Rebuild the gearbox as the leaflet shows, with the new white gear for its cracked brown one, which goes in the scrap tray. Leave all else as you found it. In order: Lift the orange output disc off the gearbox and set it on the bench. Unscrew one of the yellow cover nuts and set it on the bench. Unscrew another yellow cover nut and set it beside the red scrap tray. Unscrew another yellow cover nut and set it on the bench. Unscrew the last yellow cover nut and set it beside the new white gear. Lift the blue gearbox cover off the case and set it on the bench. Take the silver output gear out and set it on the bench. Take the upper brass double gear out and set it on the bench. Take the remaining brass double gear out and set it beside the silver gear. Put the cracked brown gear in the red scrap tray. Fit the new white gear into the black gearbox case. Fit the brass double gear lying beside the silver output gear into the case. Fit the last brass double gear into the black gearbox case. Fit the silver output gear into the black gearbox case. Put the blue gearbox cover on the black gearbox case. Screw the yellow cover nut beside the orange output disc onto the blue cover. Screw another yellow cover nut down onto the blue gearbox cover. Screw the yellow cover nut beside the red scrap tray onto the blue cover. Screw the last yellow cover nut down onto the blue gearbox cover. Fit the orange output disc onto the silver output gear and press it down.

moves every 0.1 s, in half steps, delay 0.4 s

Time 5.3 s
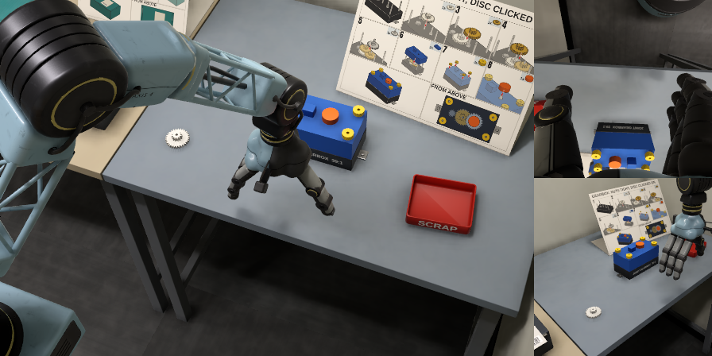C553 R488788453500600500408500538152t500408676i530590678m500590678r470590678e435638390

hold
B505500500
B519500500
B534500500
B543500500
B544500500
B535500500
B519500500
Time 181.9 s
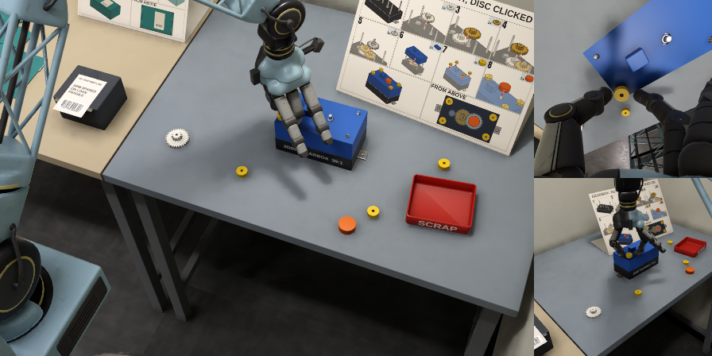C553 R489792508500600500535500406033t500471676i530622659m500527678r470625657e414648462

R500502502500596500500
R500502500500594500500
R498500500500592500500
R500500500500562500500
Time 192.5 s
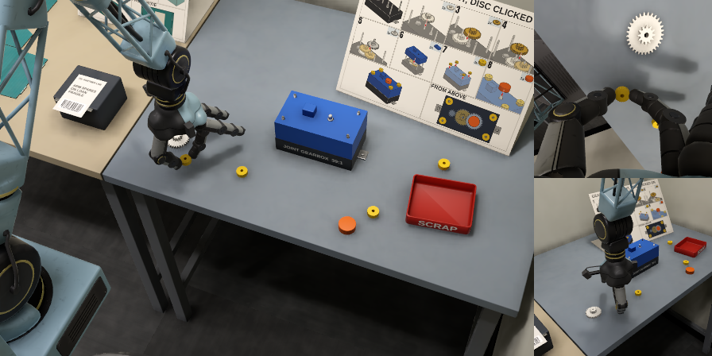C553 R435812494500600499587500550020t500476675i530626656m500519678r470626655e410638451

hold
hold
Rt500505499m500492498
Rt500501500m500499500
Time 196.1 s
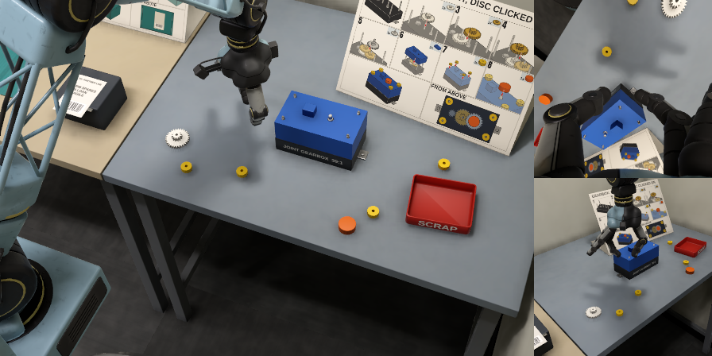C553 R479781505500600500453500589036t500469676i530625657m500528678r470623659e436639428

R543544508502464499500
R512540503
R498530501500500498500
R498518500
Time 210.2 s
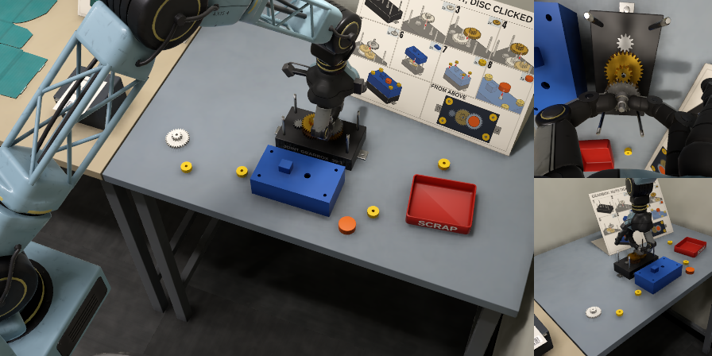C553 R514803507500600500539500592014t500479657i530615664m500516658r470615665e451659445

Ri500494504r500492505
Ri500502500r500504498
Ri500510494r500510494
Rr500510494
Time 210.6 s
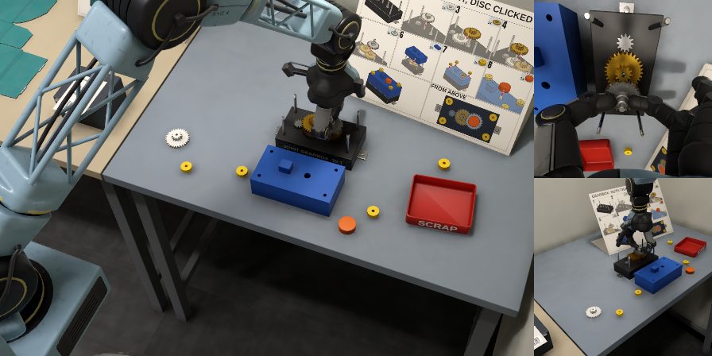C553 R514802507500600500539500592015t500479657i530605670m500517659r470605671e451659445

Ri500510493r500510493
Ri500510493r500508494
Ri500509493r500507494
Ri500508493r500507494
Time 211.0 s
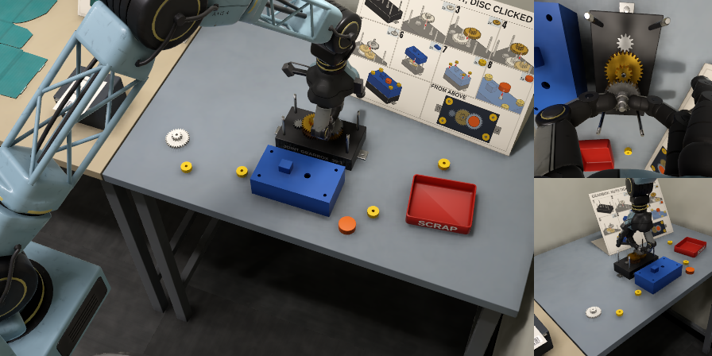C553 R514802507500600500539500592015t500479657i530609669m500517659r470610669e451659445

Ri500507494r500507494
hold
hold
R500496500r500503497
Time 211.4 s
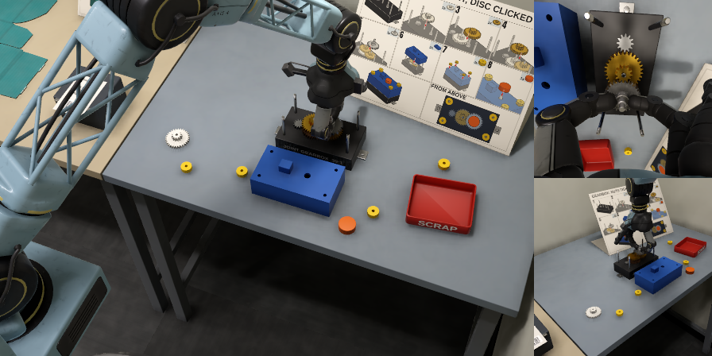C553 R514802507500600500539500592015t500479657i530621660m500517659r470619662e451659445

R500492500
R500480500
R500466500
R500444500
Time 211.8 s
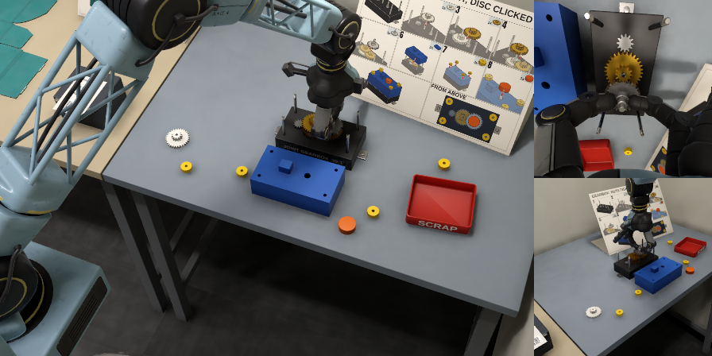C553 R514802507500600500539500592015t500479657i530627655m500517659r470625657e451659445

R492428498
R458432496500496500500
R419452493500490500500e449444472
R395474492500488500500e446446475
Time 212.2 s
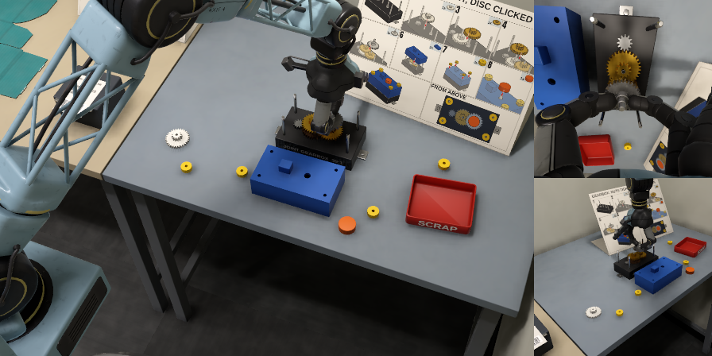C553 R514795507500600500539500592015t500479657i530626655m500517659r470626655e449656443

R388492488500490500500e445454481
R387508490500490502500
R387516490500488502500
R392526489498488501500
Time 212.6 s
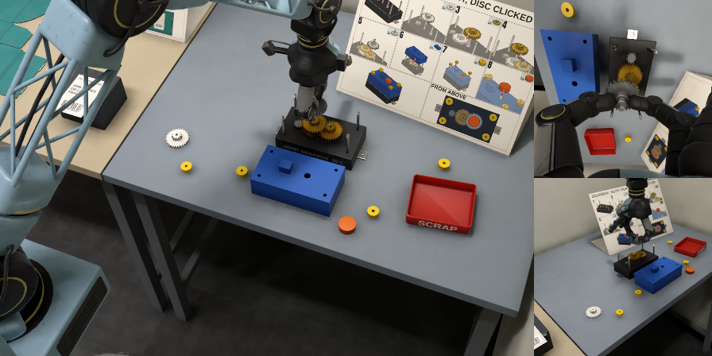C553 R500784506501600500533500594015t500479657i530626655m500517659r470626655e438644437

R394538489498490501500
R399552493500490502500
R408564491500490502500
R424576492500490500500
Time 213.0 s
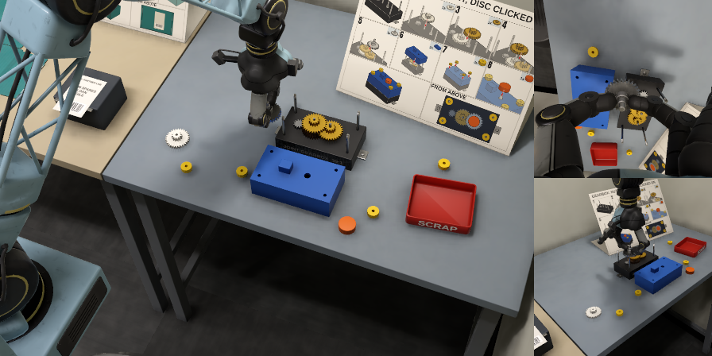C553 R476788503501600500526500597015t500479657i530626655m500517659r470626655e428637436

R440586494500490500500
R464582496500490500500
R484572498500492500500
R492554498
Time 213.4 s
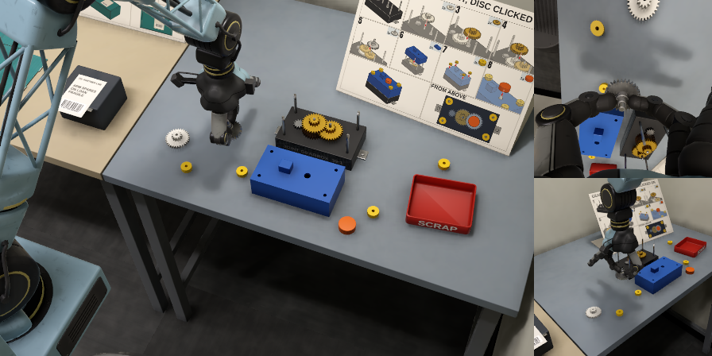C553 R456801501500600500518500598015t500479657i530626655m500517659r470626655e424638441

R498536500
R500516500
hold
R500500500
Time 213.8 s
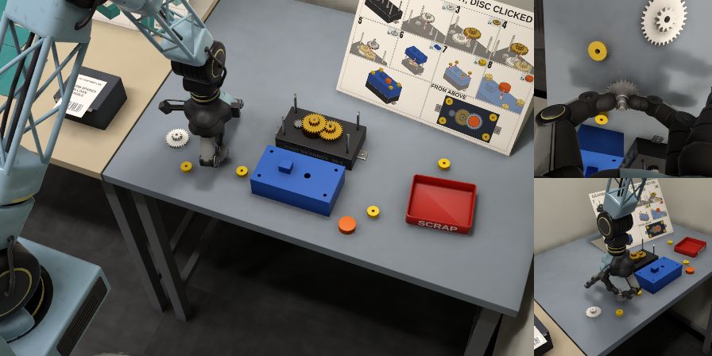C553 R451817501500600499513501599015t500479657i530626655m500517659r470626655e427646451

hold
hold
hold
Rt500502499m500497499
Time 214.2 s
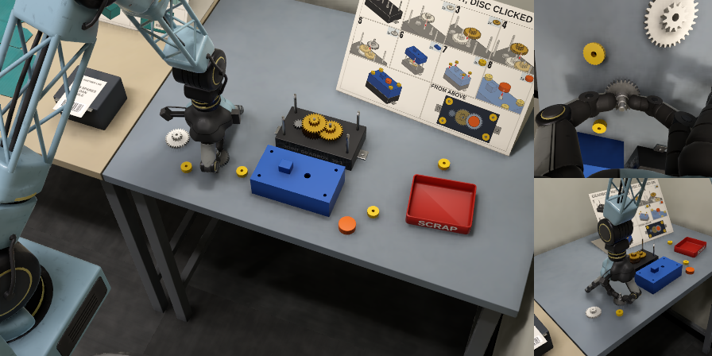C553 R451819501500600500513500599015t500479657i530626655m500517659r470626655e428647452

Rt500499500m500499500
Rm500501500
Rt500499500
Rt500499500m500501500
Rt500498500m500501500
Rt500495500m500506500
Rt500492500i500499501m500510500r500499501
Rt500495500
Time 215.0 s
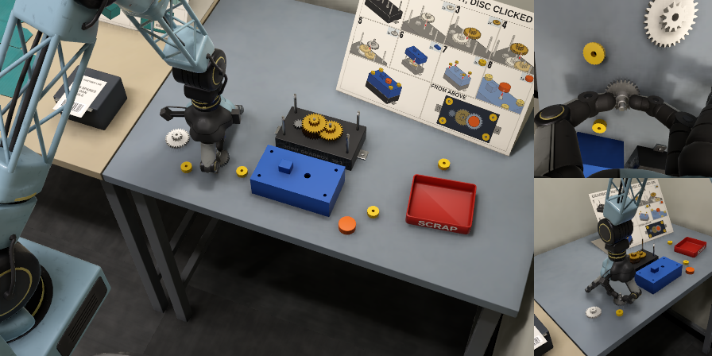C553 R451819501500600500513500599019t500477657i530626655m500519660r470626655e428647452

Rm500504500
Ri500499501m500501500r500499501
hold
R500486500
R500458500
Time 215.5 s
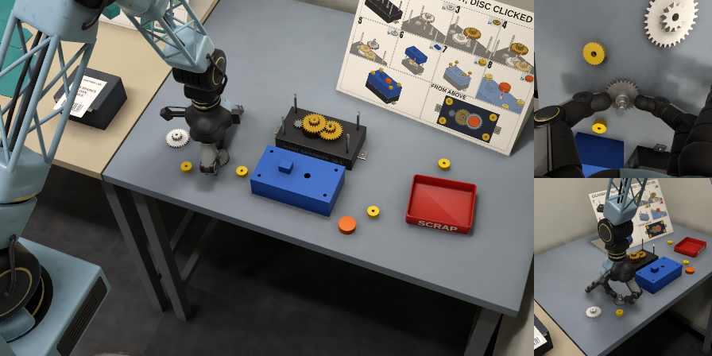C553 R451819501500600500513500599033t500471657i530626656m500527660r470626656e428647452

R508428500500504500500
R524408504502514500500
R548408507500522502500
R571420513500526502500
R590440517500526502500
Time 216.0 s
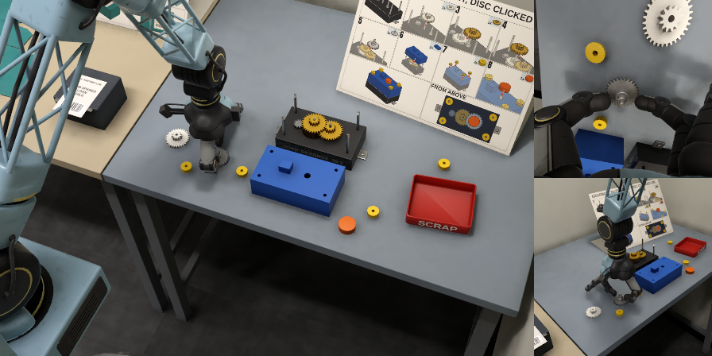C553 R451813501501600500513500599033t500471657i530625657m500527660r470625656e425642447

R603458518500524500500
R609474517500524500500
R610486520500524500500
R612500520500524500500
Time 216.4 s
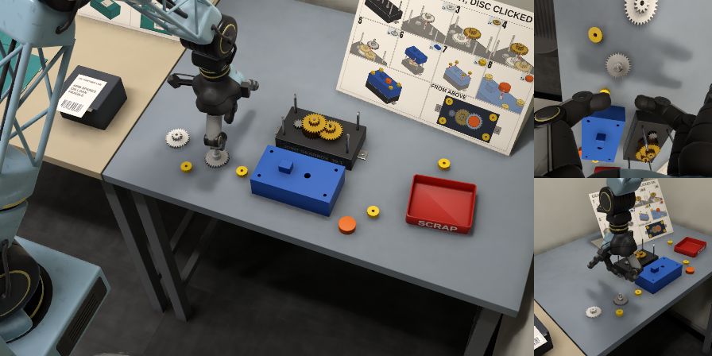C553 R463795503500600500529500596033t500471657i530625657m500527660r470625656e424637439

R610514520500524498500
R597530517500524498500
R575546513500522498500
R548554507500516498500
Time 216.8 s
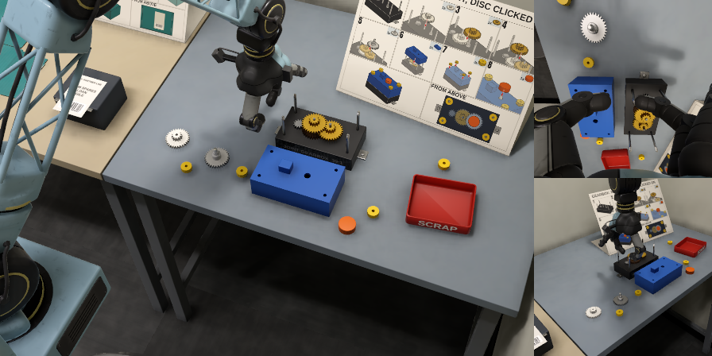C553 R486790507499600500545500589033t500471657i530625657m500527660r470625656e434644441

R519550505
R502536500
R498524500
R500512500
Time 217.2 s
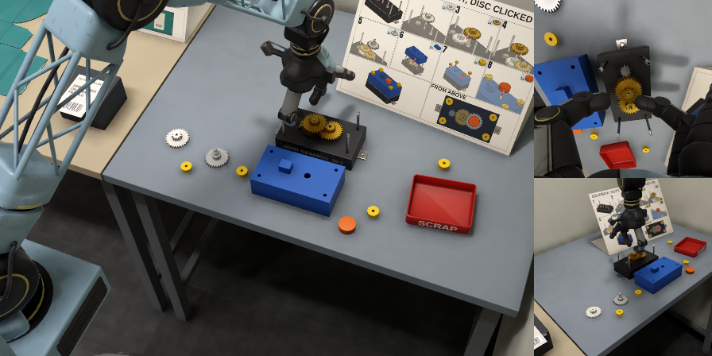C553 R505797510499600500560501580033t500471657i530625657m500527660r470625656e444655448

R498506500
hold
hold
Rm500500501
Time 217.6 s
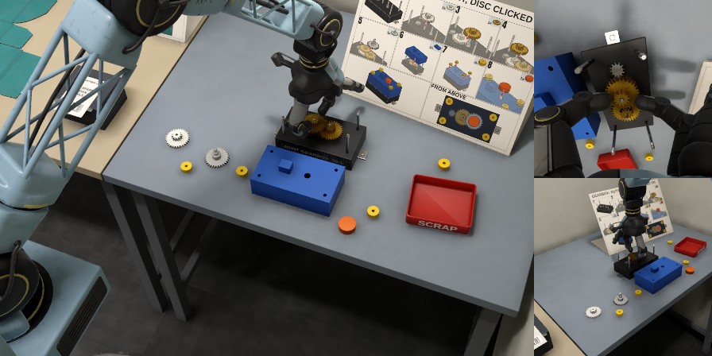C553 R506804511500600500561500579033t500471657i530625657m500527660r470625656e445657449

Rt500504501m500497501
Rt500505501m500496501
Rm500495500
Rt500504500m500495500
Rm500495500
Rt500503500m500495500
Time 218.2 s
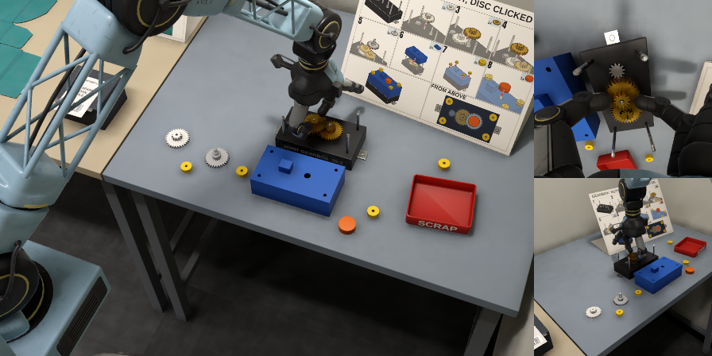C553 R506805511500600500561500579031t500472658i530625657m500526660r470625656e445657450

Rt500497500m500495500
Rt500502498i500499501m500494497r500498501
Rt500511494i500496504m500482490r500493506
Rt500520489i500492506m500472481r500493506
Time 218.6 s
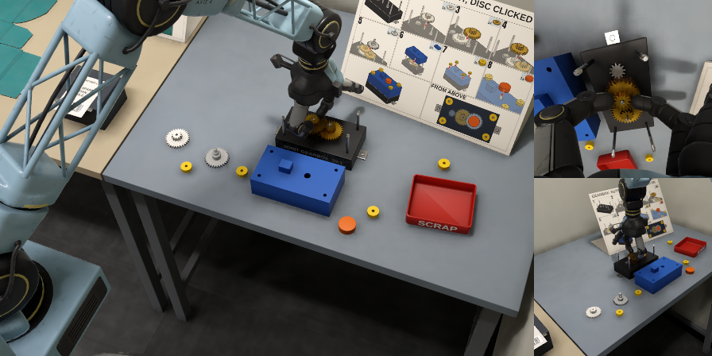C553 R506805511500600500561500579021t500476658i530625657m500520660r470625656e445657450

Rt500521488i500492507m500470479r500492506
Rt500521489i500492506m500468479r500492506
Ri500492506r500492506
Ri500492506m500468478r500492505
Ri500492505r500492505
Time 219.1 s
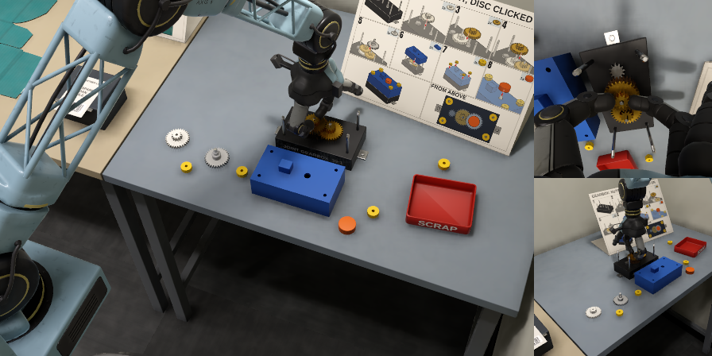C553 R506805511500600500561500579017t500477656i530619662m500518659r470619661e445658450

Ri500514488r500515488
Ri500514489r500515489
Ri500516487r500515489
Ri500507494r500507494
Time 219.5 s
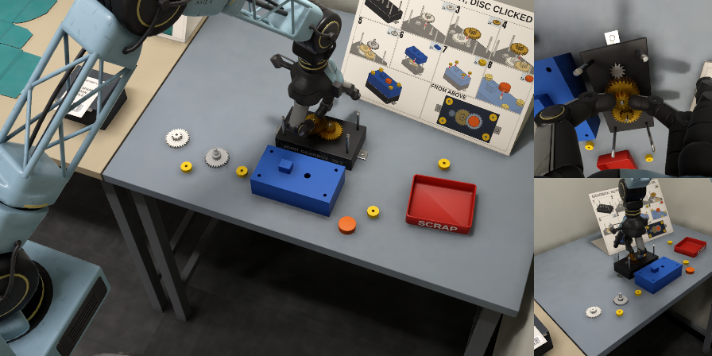C553 R506805511500600500561500579017t500478657i530611668m500518659r470609668e445657450

hold
Ri500503497
hold
hold
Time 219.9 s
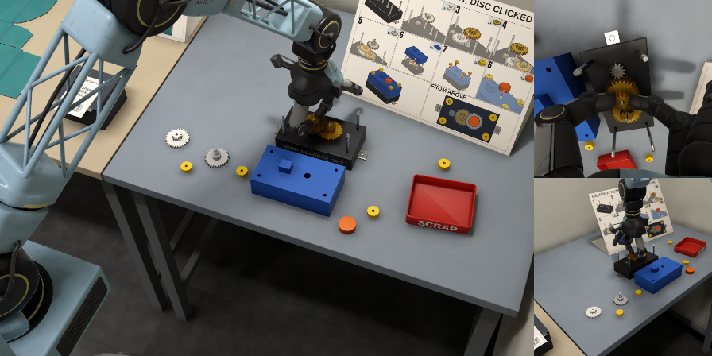C553 R506805511500600500561500579017t500478657i530624657m500518659r470624658e445657450

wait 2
R500494500
R500482500
R500454500
R503426497
R517406481
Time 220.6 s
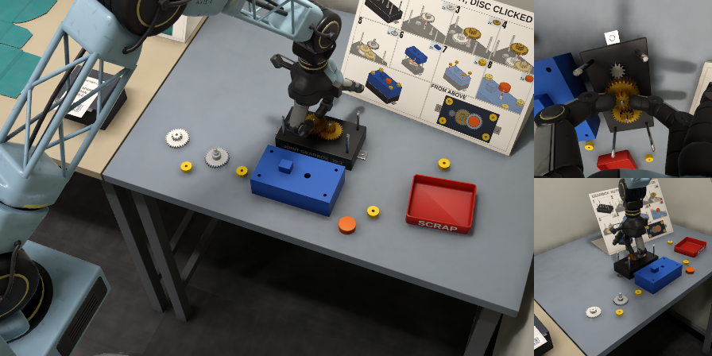C553 R506805511500600500561500579016t500478657i530624658m500518660r470626655e445657449

R533408463
R555434441e510476449
R569468424
R577506417
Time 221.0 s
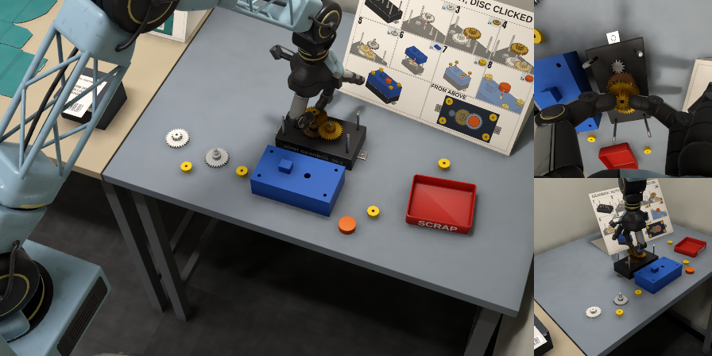C553 R506793510500600500561500579016t500478657i530624658m500518660r470626655e441651445

R573534418
R562562430
R553582441
R539598458
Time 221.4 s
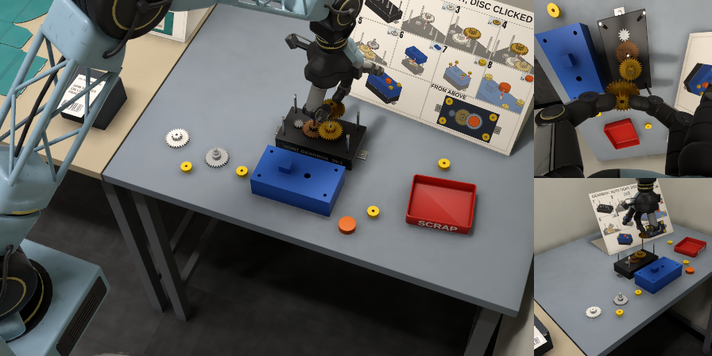C553 R519782497500600500561500579016t500478657i530624658m500518660r470626655e445648435

R527602471
R514594485
R506578493
R500556498
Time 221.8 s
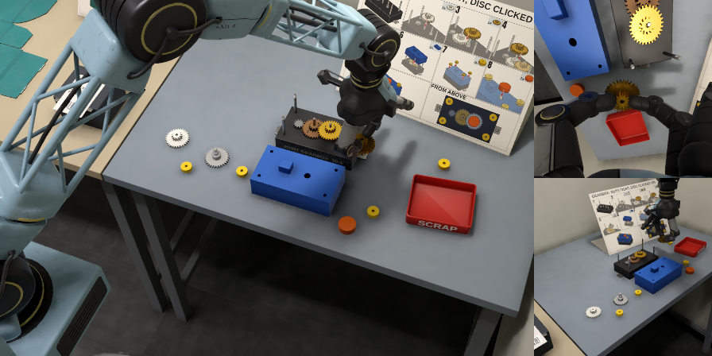C553 R530794484500600500561500579016t500478657i530624658m500518660r470626655e454654432

R498536500
R498516500
hold
R500500500
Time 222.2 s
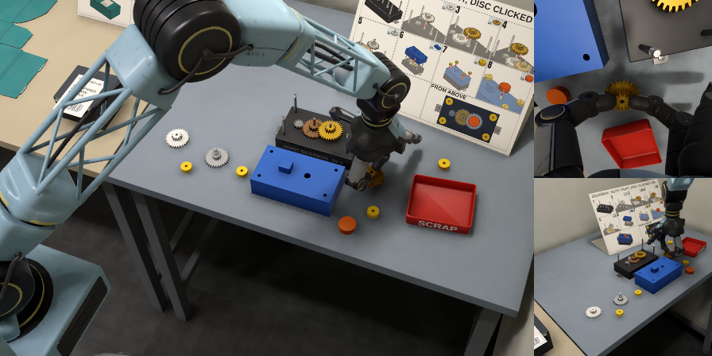C553 R534816479500600500561500579016t500478657i530624658m500518660r470626655e464667435

hold
hold
hold
hold
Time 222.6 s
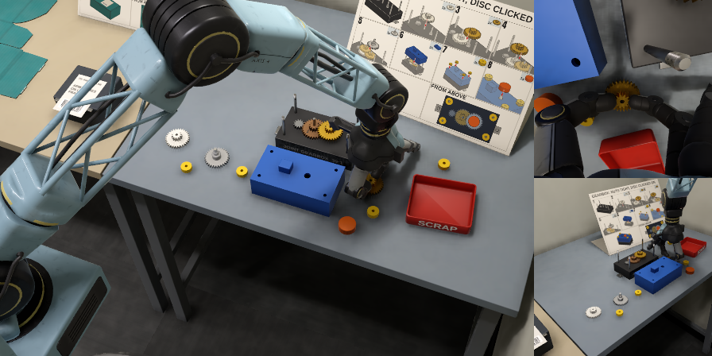C553 R534819479500600500561500579016t500478657i530624658m500518660r470626655e465668436

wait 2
R500502500t500511495i500502499m500482490
Rt500499500i500501500m500499500
Rm500500501
Rt500499500i500499501m500501500
hold
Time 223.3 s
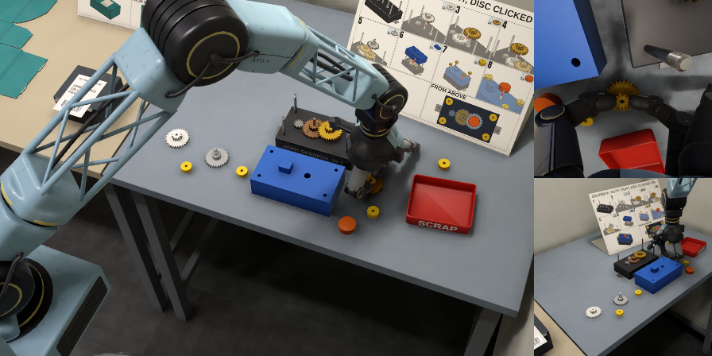C553 R534819479500600500561500579016t500478657i530624658m500518660r470626655e465668436

Rt500499500m500501500
Rt500495500m500505500
Rt500492501i500501499m500509500r500499501
Rt500492501i500501499m500510500
Rm500508500
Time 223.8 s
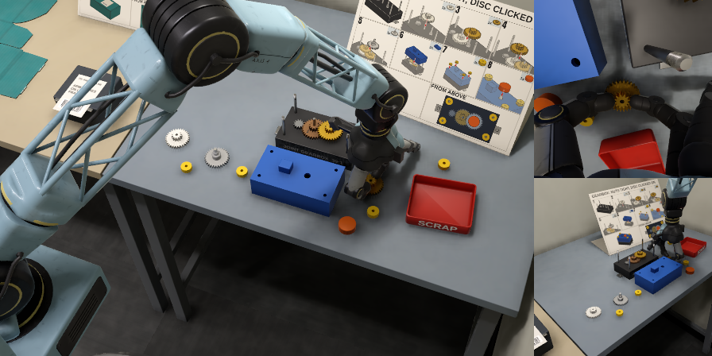C553 R534819479500600500561500579020t500476657i530623659m500519660r470626655e465668436

Rt500495500m500505500r500499501
Ri500502498m500503501
R500494500t500500501
R500478500t500504500m500499500
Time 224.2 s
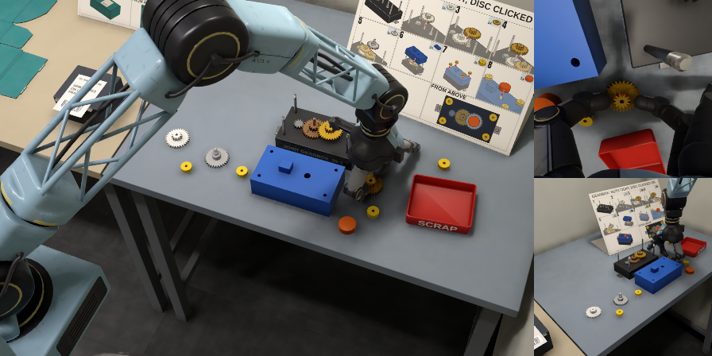C553 R534819479500600500561500579035t500470657i530623659m500528659r470625656e465668436

R495452505500492500500t500511497i500499500m500488495r500495504
R489424514500480500500t500518493i500497503m500476488r500493506
R476412533500470500500t500501501i500503497m500499501r500501500
R460418556500464500500i500505496
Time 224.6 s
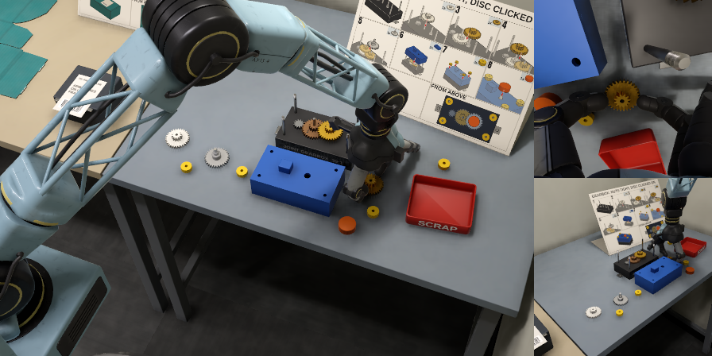C553 R534817479500600500561500579039t500468658i530622659m500530660r470625657e464667435

R448438574498464501500i500506495
R439460586498464501500
R439488586500464502500
R442516579500466500500
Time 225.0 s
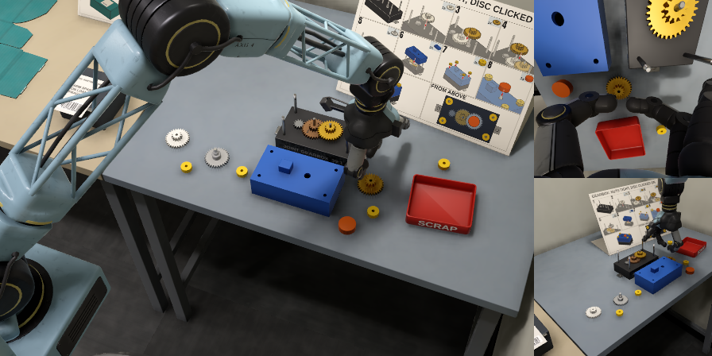C553 R529801486501600501544499590022t500476656i530622659m500521657r470623659e457657433

R460538556500476500500t500499500
R481552528500488500500
R497548505
R500534498
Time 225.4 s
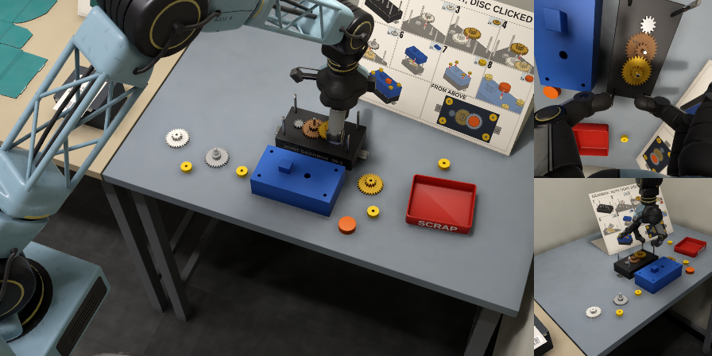C553 R516797504500600500519500598032t500472658i530624658m500527660r470624657e452656439

R498516500
hold
hold
Rt500502500m500499501
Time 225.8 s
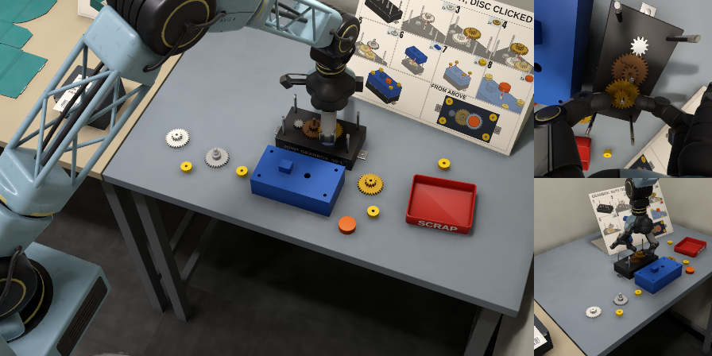C553 R514807507500600499513501599032t500471658i530624658m500527660r470624657e454661443

Rt500505500m500496501
hold
Rm500496500
Rt500503500m500496500
Rt500498500m500496500
Rm500496500
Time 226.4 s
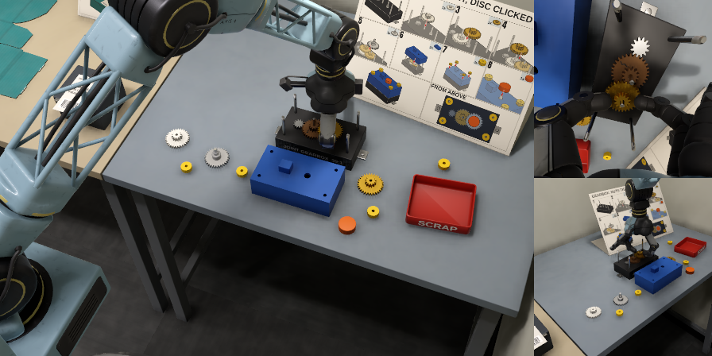C553 R514807507500600500513500599028t500474658i530624658m500524660r470624657e454661444

Rt500499500m500501500
Rt500507497i500499501m500489495r500497503
R500502498t500516492i500496504m500477486r500493506
Rt500521488i500492507m500469479
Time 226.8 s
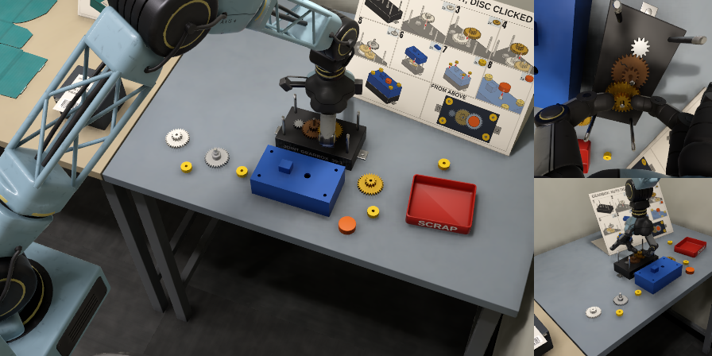C553 R514807507500600500513500599022t500476657i530624658m500520659r470624657e454661444

Rt500519489i500491507r500492506
Rt500520490i500492506m500469480r500492506
Rt500520489i500492506r500492506
Ri500492505r500492505
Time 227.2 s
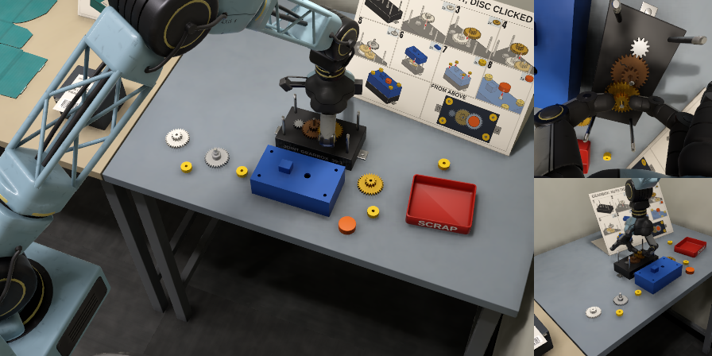C553 R514807507500600500513500599017t500477656i530621660m500518658r470621661e454661444

Ri500508493m500468479r500508493
Ri500512490m500468478r500516487
Ri500516487
Ri500510492
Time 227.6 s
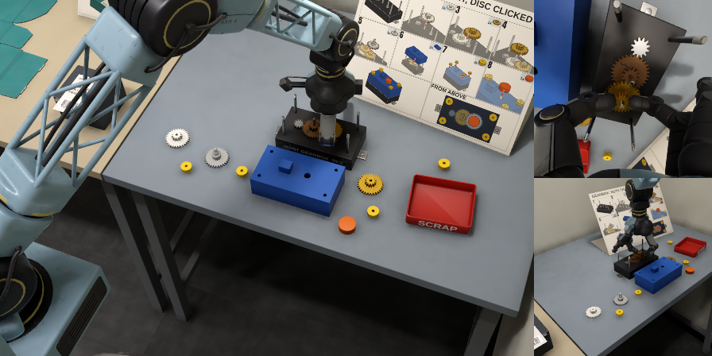C553 R514807507500600500514500599017t500478656i530612667m500518659r470612667e454661443

hold
hold
hold
hold
